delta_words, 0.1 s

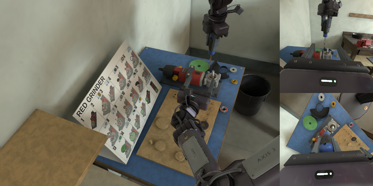R 219 673 817, -6 100 -2, 33 0 -94, 33. L 154 706 658, 43 -1 90, 90 0 -43, 75. Base. Camera 898, -9 75 66, 99 12 0

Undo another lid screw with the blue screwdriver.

R down 4 cw 9 close 32 L right 0 B500500500
